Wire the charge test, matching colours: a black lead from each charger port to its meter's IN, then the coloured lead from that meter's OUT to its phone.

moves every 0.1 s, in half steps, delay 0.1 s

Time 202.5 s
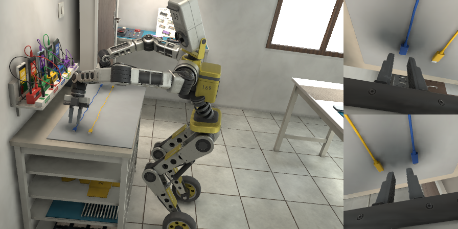C527 R418687714501591542400500503023e481617720 L408687567498591458600501496026e464612549

R492500499 L500500498
R483500497 L501500496
R472500493500498500500 L503500495500498500500
R466500494 L505500493
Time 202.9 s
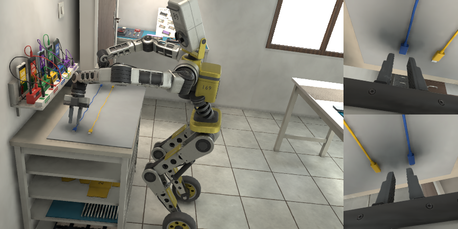C527 R416687714501591542400500503023e480617718 L409687566498591458600501496026e464612549

R471500495500498500500 L503500493500498498500
R479500495 L501500496
hold
hold
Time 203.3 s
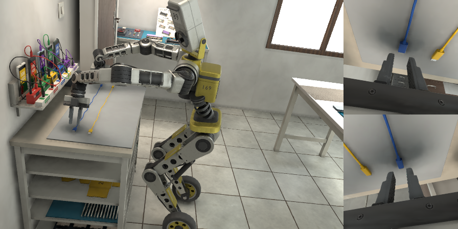C527 R410687713501591542400500502023e477621710 L409687565499591458600500498026e464612548

hold
hold
R498508502 L500508502500498500500
R498516502 L500518502
R501524504 L501526504500498500500
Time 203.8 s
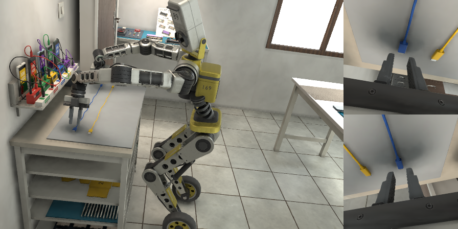C527 R410688713500591542400500501023e477621710 L409688565500591458600500498026e464612549

R503526504 L501528504500496502500
R503524504 L500524502
R500518500 L500518500500500500500
R498510500 L500510500
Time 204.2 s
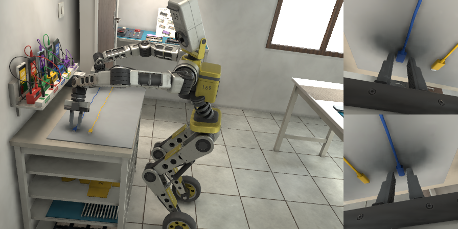C527 R411693714501591542400500501023e477624710 L409693566500591458600500500026e463615550

R500506500502498500500 L500506500
hold
R500502500500500500500
R500502500
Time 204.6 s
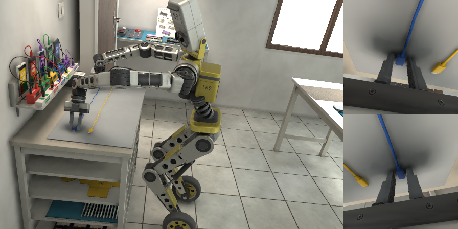C527 R410695714500590543400500501022e477625709 L409695566500591458600500500026e463616550

R500502500500500500478 L500502500500500500474
hold
L500502500
hold
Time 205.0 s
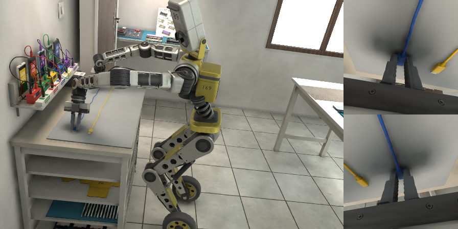C527 R410695714500590543400500501012e477625709 L410695566500591458600500500015e463616550

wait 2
R504494497498502500500 L503492504
R507486495496502503500 L507482507502498502500
R511472492493506507500 L513464514507492507500
R512462488488512512500 L512452524512488512500
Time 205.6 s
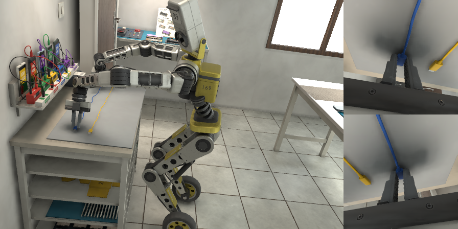C527 R412692712499591540400497503012e478622713 L411691568499592460600503503015e464613548

R510460486483518517500 L504450538517484515500
R504462487479520520500 L496454549519480519500
R498462488479520520500 L489454557520480521500
R492460489479520520500 L486454561520480521500
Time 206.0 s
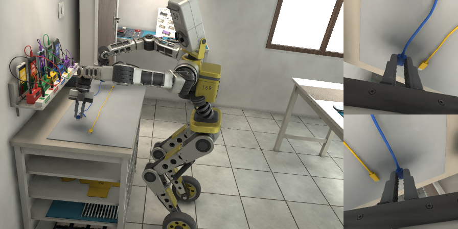C527 R413683710490596528403485519012e483615723 L411680578490595472597515518015e466609545

R490458491479520520500 L484456564522478521500
R491458493479520520500 L484456562522478521500
R490458491479522520500 L484456562522480521500e502476510
R488458492479522520500 L482456562522480521500e500478512
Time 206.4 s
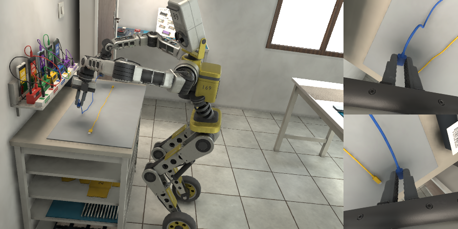C527 R411675708480597516409476535012e486612728 L408671590480597483591525534015e466606546

R488458492479520522500 L482454560522480521500
R488458492479520522500 L484454560522480521500
R490458491479520520500 L484454562520480521500
R489458494479520520500 L482454560520478521500
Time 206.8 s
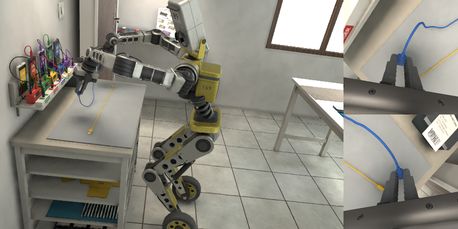C527 R409665706466594505421469553012e491609734 L404661603466594495579531553015e466602549

R489456494479520522500 L482454560522478521500
R489456494479520522500 L482452560522480523500
R489456494479520520500 L484452560520480523500
R489456494479520520500 L484452560522480521500
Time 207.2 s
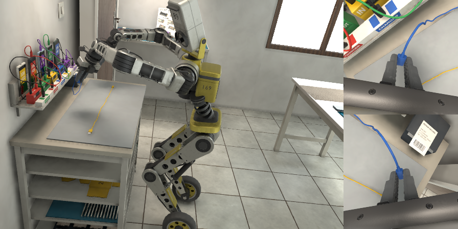C527 R406654705450587496438468571012e497608741 L399649618449586503561534571015e465598555

R489454494479520522500e521490517 L483454558522480521500
R491456493479522522500e518488513 L483452558522478521500
R491456495479522520500e516492511 L483450558522478521500e497478543
R489454496479520520500e514496512 L481452556520480521500
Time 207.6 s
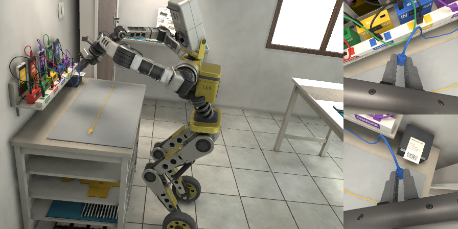C527 R404644703436576492456472585012e501606744 L396639631436576507544529585015e464594563

R489454496479520522500e514494510 L475458553520480523500
R489456496479520522500 L468466548522480523500
R489454496479520520500 L454478538522480521500
R489454496479520520500 L438490531522478521500
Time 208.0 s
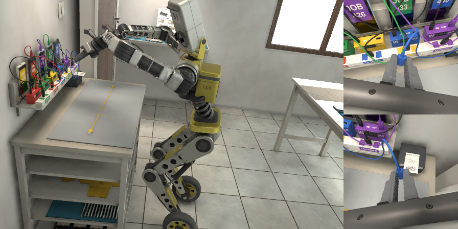C527 R401634702423564492474480595012e504605746 L388631642423563507525520595015e463593574

R491454497481522521500 L429496526522478521500
R491454497479520522500 L429498522520480521500
R491456497479520520500 L432500520520480521500
R491460497481518518500 L436502519518482519500
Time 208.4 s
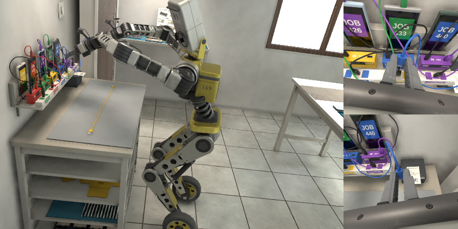C527 R399624702413550496491493599011e505605746 L373630647413550503507507600015e460600586

R493470497486514515500 L452502514513486516500
R496482499491510510500 L469500507508490511500
R498490498 L484500503505496505500
hold
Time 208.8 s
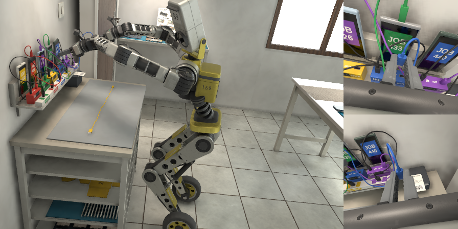C527 R398619701410543499499500600011e504605746 L365631649409542499499500600015e460605594

hold
hold
L501510508
L500524514500498500500
L501538520498496500500
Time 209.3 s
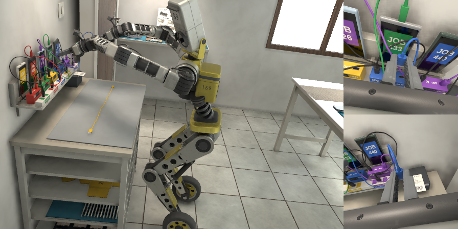C527 R398619701410543500499500600011e504605746 L365632650409542499499500600015e460606595

L501544520
L502536514500498500500
L501528504
L498520500
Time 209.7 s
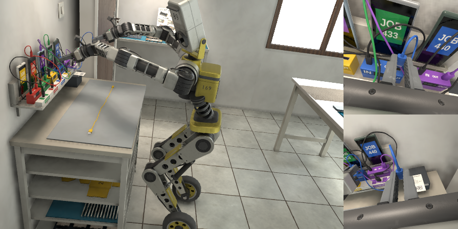C527 R398619701410543500499500600011e504605746 L365640654409542497497500600015e460611599

L494516501
L492508499
L492504499
L496502499
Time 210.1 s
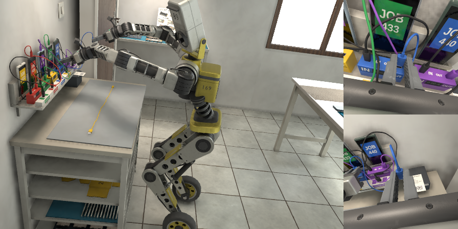C527 R398619701410543500499500600011e504605746 L364643654409542497497500600015e460613601

L502502498
L506504497
L506504501
L503506506
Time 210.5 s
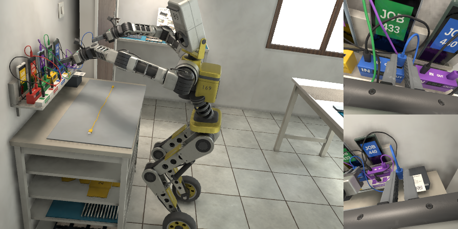C527 R398619701410543500499500600011e504605746 L364643654409542497497500600015e460612600

L500506510
L502508510
L501508508
L501514504
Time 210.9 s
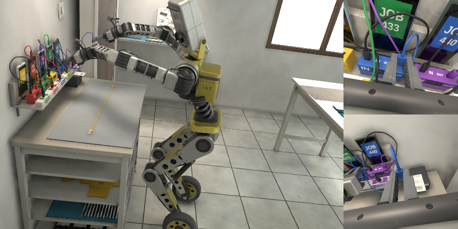C527 R398619701410543500499500600012e504605746 L365644654409542496496501600015e460613601

L502520500
L502528500501502496500
L504536499501500492500
L504544501500500490500
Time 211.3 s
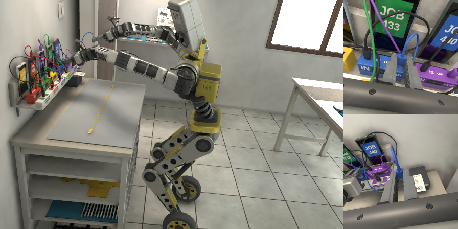C527 R399619701410543500499500600012e504605746 L365644654409540497497500600015e460613600

R498502500 L506548501
L506544501
L506540501
L504530501
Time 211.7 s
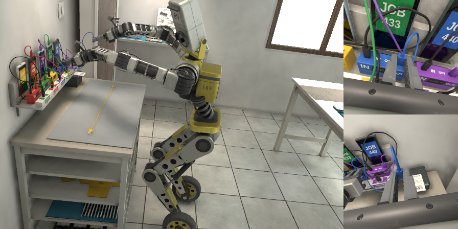C527 R399618701410543500499500600012e504605746 L365646654408540497497500600015e460614600

L502518502498500490500
L502508502499500494500e503492504
L500502500
L500500500
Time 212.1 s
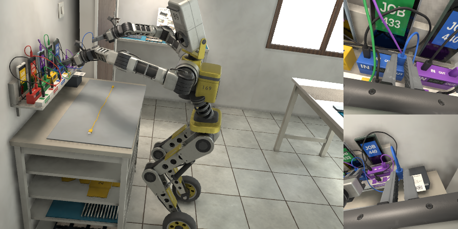C527 R398619701410543500499500600012e504605746 L365646654409541497497500600015e460613600

hold
L502500500500500500500
hold
hold
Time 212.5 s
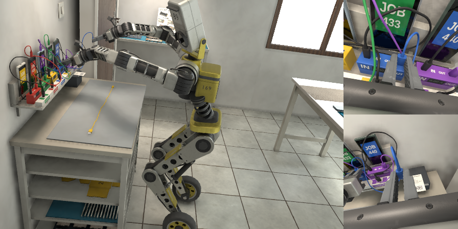C527 R398619701410543500499500600012e504605746 L365645654409542497497500600015e460613600

L502500500500500500511
hold
L500498500
hold
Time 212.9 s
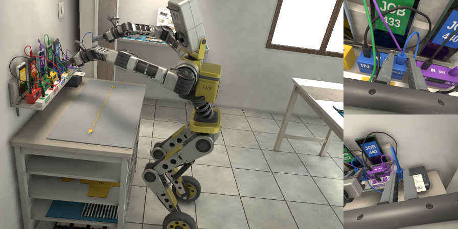C527 R398619701410543500499500600012e504605746 L365646654409542497497500600026e460612600

R500498502
R502488510500504500500 L508496501
R504474522500508500500 L520492501
R508452535500514500500e510476500 L536484500
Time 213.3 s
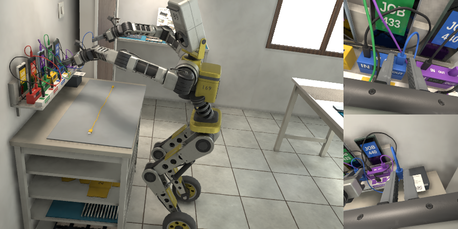C527 R399617703410543501501500600012e505604746 L366645654409542497497500600026e460611598

R506436548500518500500e512470498 L553480501
R490444546500520500500e498472486 L567480503500502500500
R472462539500520500500 L577488501500504500500
R466484526500516500500 L584496496500506498500
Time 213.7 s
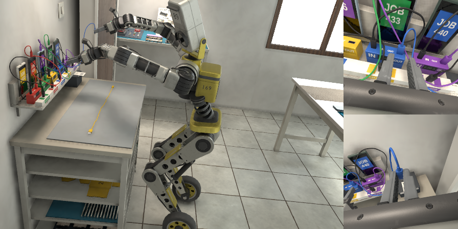C527 R399606711411543512513500599011e506599745 L377641654409542498498500600026e460605593

R470496513500510502500 L587502489500506498500
R483502505500506502500 L572504467500506500500
L549506441500508500500e506478426
L531508418500508498500e511482409
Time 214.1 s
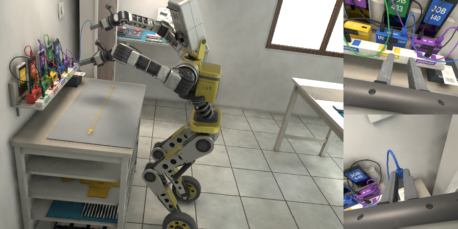C527 R393604715412543519522500598012e501598740 L394641651409542502503500600026e460599582

R500500500 L518506406500506498500e515492398
L513508400500506500500e523500395
L513508398500506500500e532502391
L515506400500506500500e539508394
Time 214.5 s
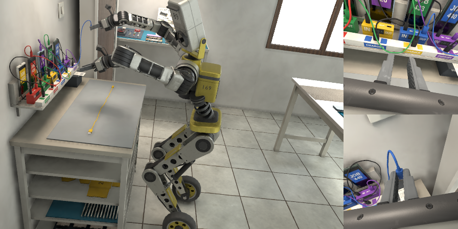C527 R392604715412543520522500598012e501598740 L400642631410542507508500600026e464597560

L515506400500506500500e547512397
L513506400498506500500
L514506402498506498500
L512506407500506498500
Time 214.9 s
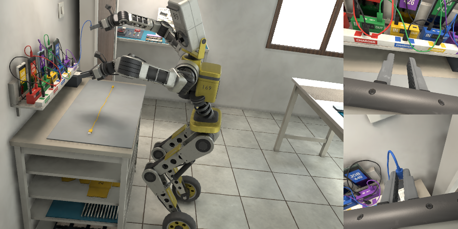C527 R392604715412543520522500598012e501597741 L404644606410542512514501599026e478601531

L511506413500506500500e571546419
L509504432e559544439
L507502456500502500500e539522467
L503500479e520508484
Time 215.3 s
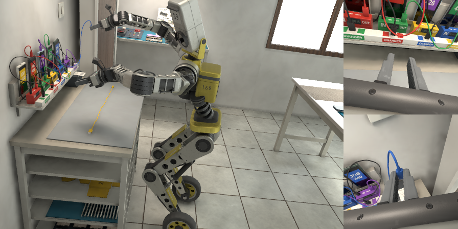C527 R392604715412543520522500598012e501598740 L406645589411542516518500598026e491609518

hold
hold
hold
B500500501
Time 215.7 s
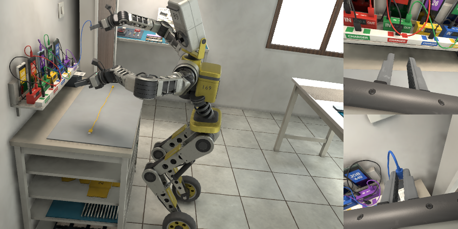C527 R392604715412543520522500598012e501597740 L406645588411542516518500598026e491610518

B500500511
B500500528
R499500496 B500500544
R499500494 L499502496 B500500554
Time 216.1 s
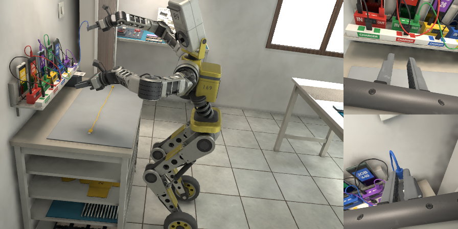C527 R387604703410543513514500599011e493598736 L410645577410542509510500599026e500609513

B500500555
L502500498 B500500548
B500500534
L498498502 B500500515
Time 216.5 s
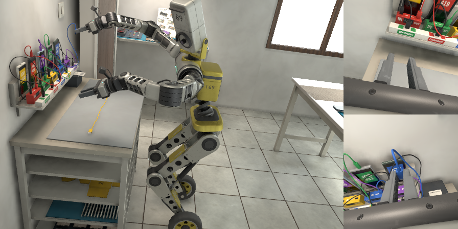C527 R378604677410543500500500600011e478597726 L420645556410542496496500600026e519610507

R501500504 L497500505
L499500504
hold
hold
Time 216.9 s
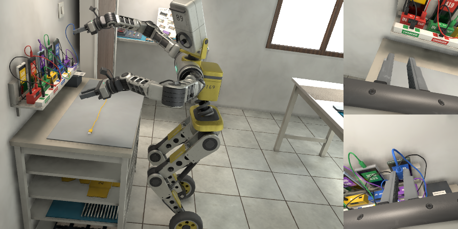C527 R378604677410543499499500600012e478598726 L420645556410542496495500600026e519610507

R500500500
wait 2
R486500500
R469500499
R447500499
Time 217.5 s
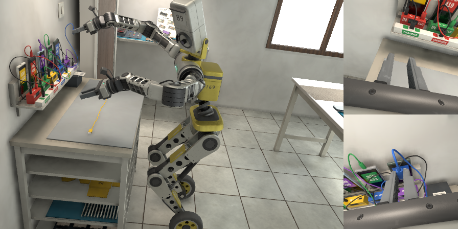C527 R376604677410543499499500600011e478598726 L420645556410542496495500600026e519610507

R429500500
R421500499
R421498499
R441498500
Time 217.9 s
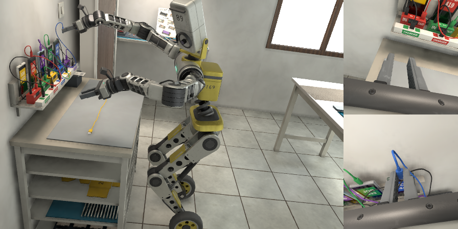C527 R360604677410543499499500600011e471599715 L420645556410542496495500600026e519610507

R464500500
R482500501
hold
hold
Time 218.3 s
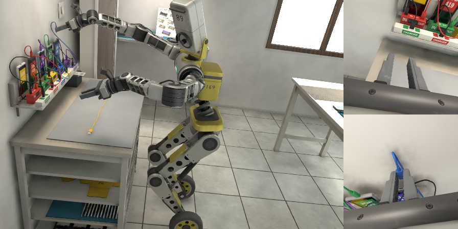C527 R353604677410543499499500600011e467601704 L420645556410542496495500600026e519610507

hold
R499510494
R498522488
R500532486
R500534488
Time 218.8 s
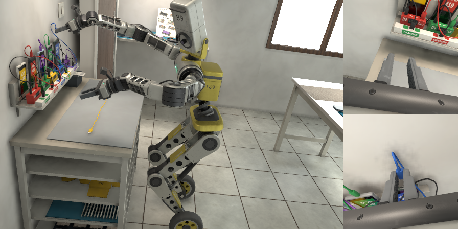C527 R353607676410543499499500600011e467601704 L420645556410542496495500600026e519610507

R501530494
R500522498
R500518500
R500516500
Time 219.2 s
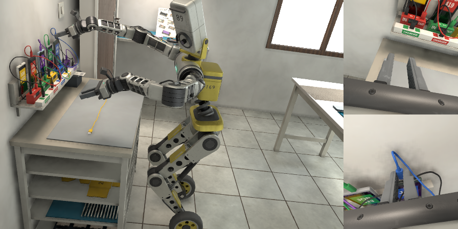C527 R353613674410543499499500600011e467604706 L420645556410542496495500600026e519610507

R500518500500498498500
R500526502
R500536502501500494500
R500544500
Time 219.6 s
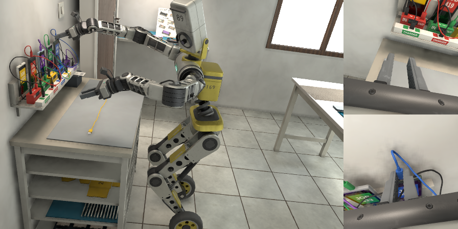C527 R353614674409541498498501600011e467605707 L420644556409542496495500600026e519610507

R500550500500502488500
R500554500
R500546500502500487500
R500542500
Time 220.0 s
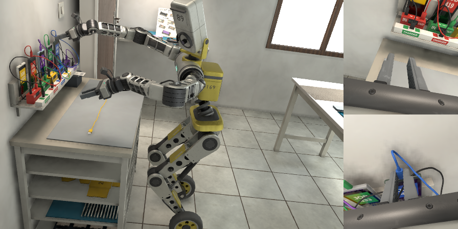C527 R353616675409540499499500600012e467606708 L420644556409542496495500600026e519610507

R500530500500500490500
R498518500501500492500
R498510500501500494500
R498504500
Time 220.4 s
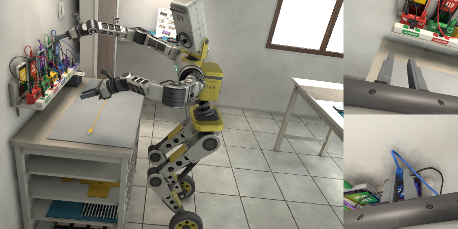C527 R353616675409542499499500600012e467606707 L420645556410542496495500600026e519610507

R498502500
hold
R498502500500500500500
hold
